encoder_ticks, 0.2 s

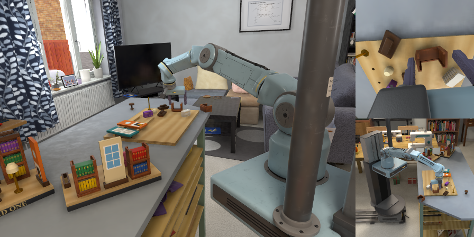R joints 7 69 20 40 -52 75 31, 807 -43 64, 19 -17 -97, -66 -75 0, 70. Torso joints 563. Camera -281 599 393, 80 -50 -32, -54 -84 -4
2126,2829,2274,2505,1452,2905,2401,70,563

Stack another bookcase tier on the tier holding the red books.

2127,2835,2273,2511,1454,2890,2410,70,563
